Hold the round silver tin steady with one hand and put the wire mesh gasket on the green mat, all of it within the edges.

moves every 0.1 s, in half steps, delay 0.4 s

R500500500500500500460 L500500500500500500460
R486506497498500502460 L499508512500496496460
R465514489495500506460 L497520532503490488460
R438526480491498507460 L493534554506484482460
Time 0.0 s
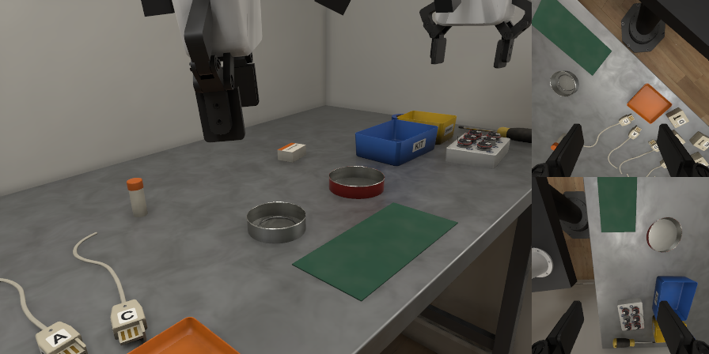C522 R576525417497600499433499574089e631460325 L491523339506600505491506401089e527454237

R420532474489498511460 L490540567508480477460
R410536474489498513472 L491544577508478475478
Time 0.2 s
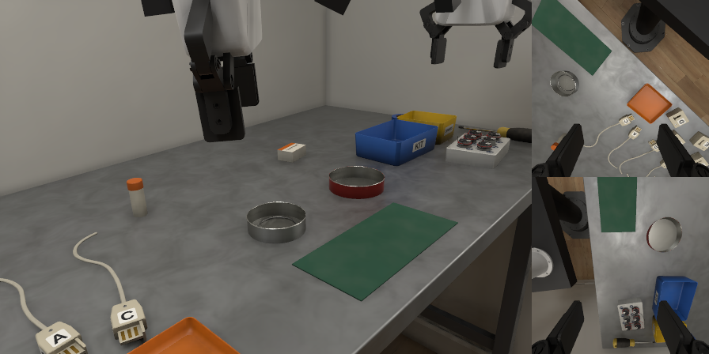C522 R575525416496600498433499574079e631460325 L491523340507600505492506401080e527454238

R408536473489500513500e490486545 L491548577509476473500
R404536471489498513500e485486551 L490546581509476473500
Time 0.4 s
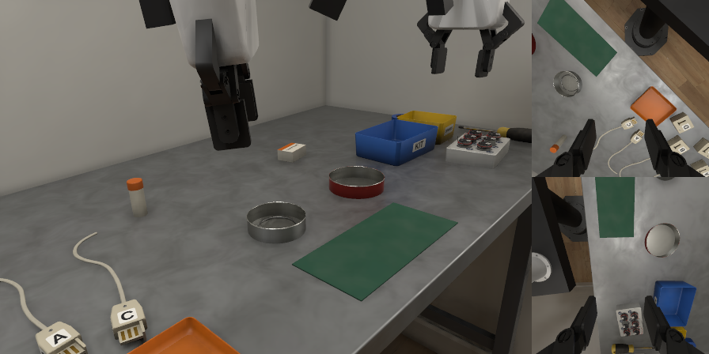C522 R571527415494600496433499574050e631460326 L491526343511599507496507400052e526454240

R408538471489500513500 L489546579509476473500
R406536471489500515500 L490548581509476473500
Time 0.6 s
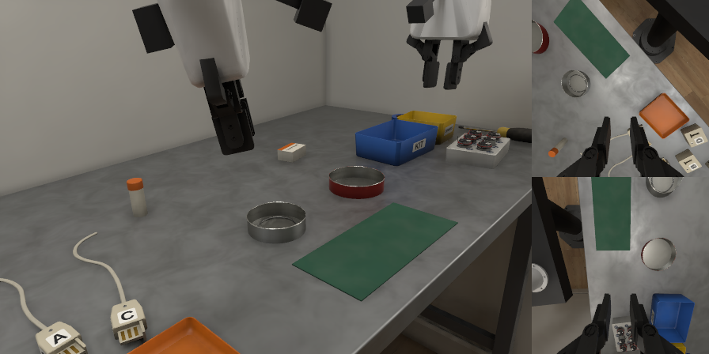C522 R561531412490599491432500573012e631457333 L489531352521597511506510401020e520456249

R406536471489498515500 L491546579511476473500
R406536473489498515500 L490544581511476473500
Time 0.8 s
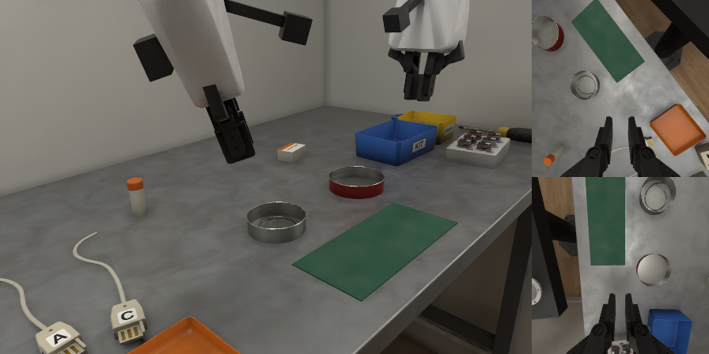C522 R551535409486598487432500573012e629456338 L489536361529595516515512402020e516459256

R404538471487498515500 L491546579511476473500
R406538471489500515500 L495548578511476473500
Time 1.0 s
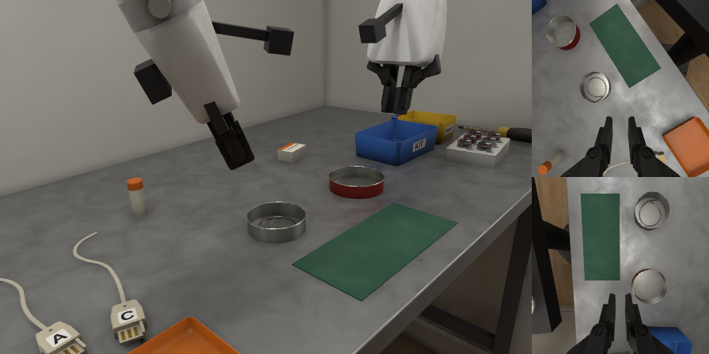C522 R544538406483597484432500573012e629455341 L488540367534592519522512403020e514460259

R414544472489500515500 L497550572511476473500
R425548469489498513500 L508550565511478473500
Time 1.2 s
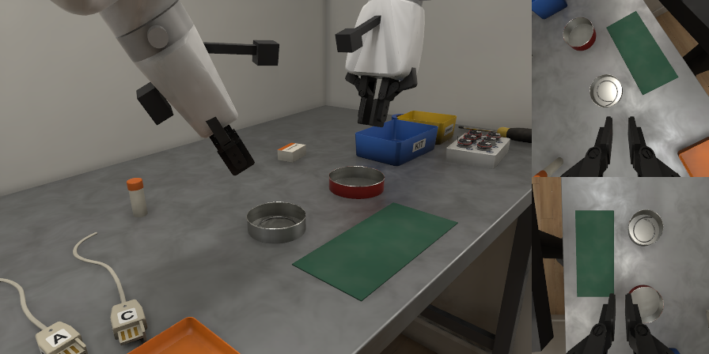C522 R534542404479595479431500573012e628454349 L487544375541588525531513406020e510464265

R440552472489500513500 L519552554508478475500
R458548478493500511500 L522544540508482479500
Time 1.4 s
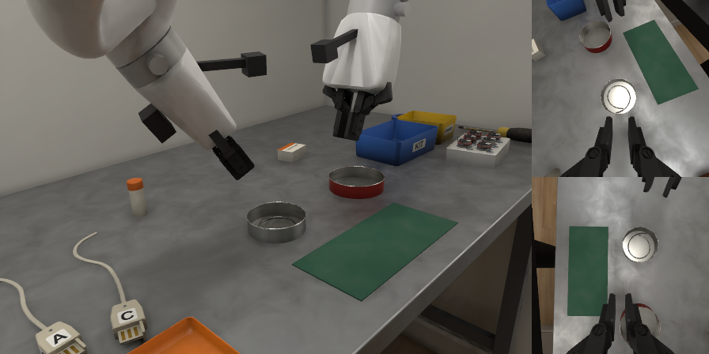C522 R523546400473593474431501572012e625455364 L486550385548581533542512410020e504472273

R472542481495500510500 L521536528507486485500
R483528488497500506500 L515522515505490490500
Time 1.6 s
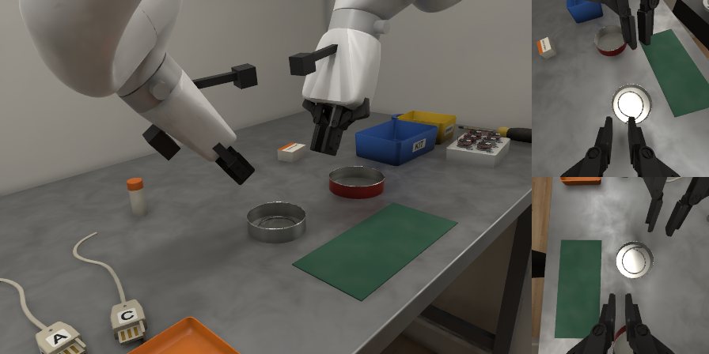C522 R514551397470590469430501572012e622457373 L486556392552576539550510414020e501477278

L509510507
hold
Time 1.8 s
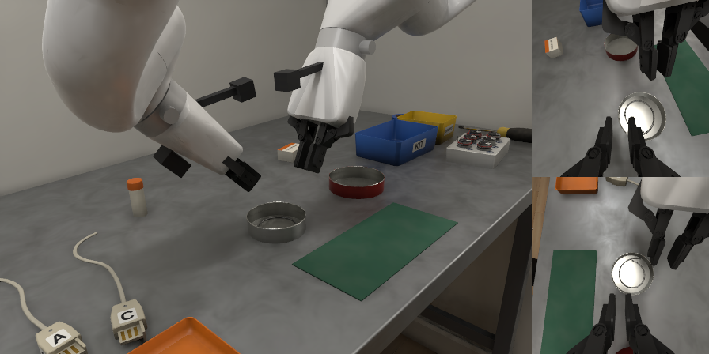C522 R510556394467588467430501572012e619459379 L488560396555570544557507418020e499480280

L500500500
hold
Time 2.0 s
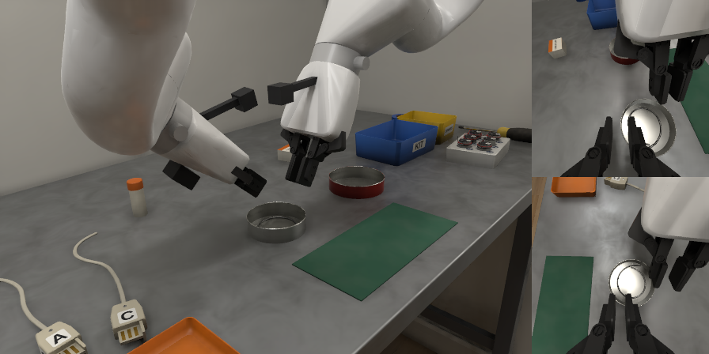C522 R508559393465587465430500571012e618460381 L490563398556568547559507420020e499481281

hold
hold
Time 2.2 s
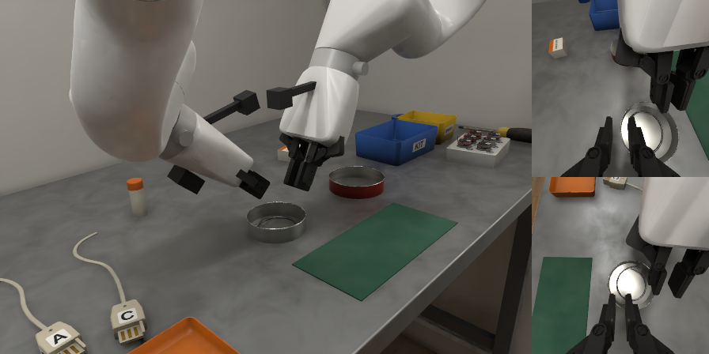C522 R508560392464587465430500571012e618460382 L490563398556567548560507421020e498481281

hold
hold
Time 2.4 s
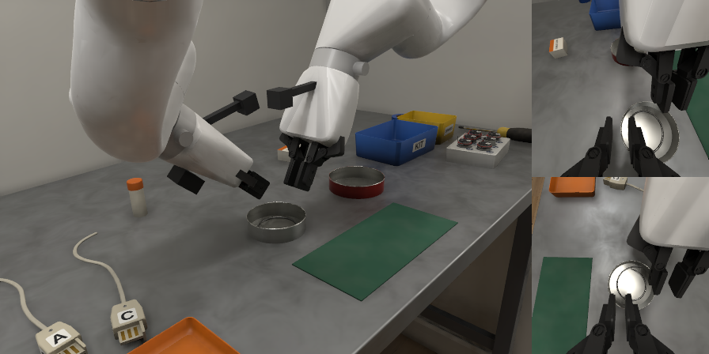C522 R508560392464587465430500571012e618460382 L490563398556567548560506421020e498481281

R492516495 L506518505
R485532491 L509534507
R483540488498500500500 L515548509500500498500
R485530491 L509538509
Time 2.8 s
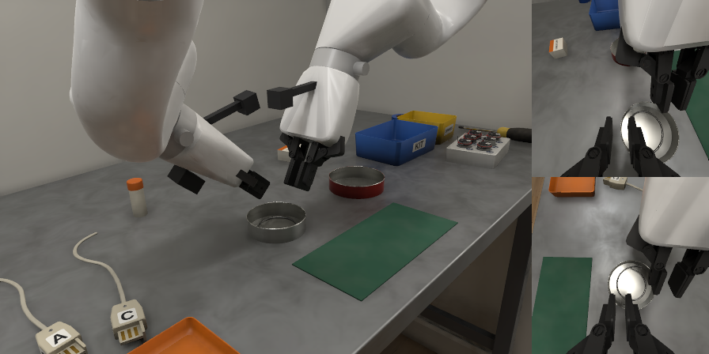C522 R508560393464587466430500572012e618460382 L490563398556567548560507421020e499481281

R491518493 L505522507
R496508496
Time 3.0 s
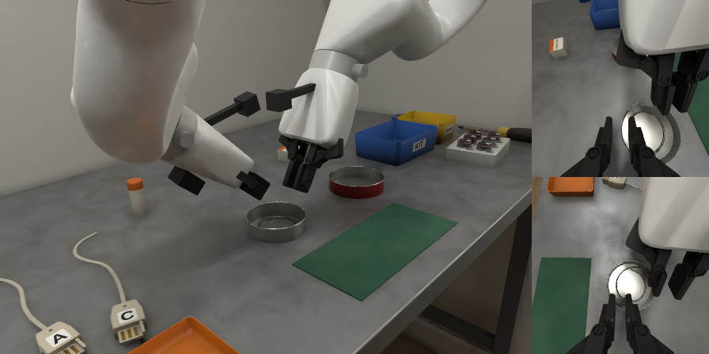C522 R507562392464587465430500572012e617461383 L491565399556567549560507421020e498482281

hold
hold
